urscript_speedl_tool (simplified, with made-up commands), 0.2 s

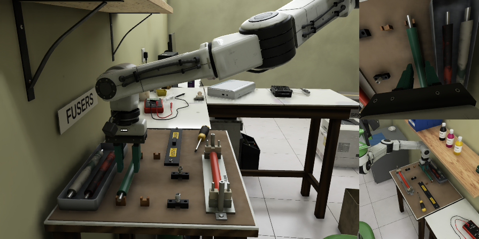R -131 350 697, 0 100 0, -100 0 4, 31. Base. Camera 398, 0 31 95, 100 0 0

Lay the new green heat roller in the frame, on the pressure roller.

speedl(in_tool([-0.003, -0.003, 0.073, -0.01, -0.01, -0.03]), a=5)
rq_move(170)
set_base([0.000, 0.000, 0.00])
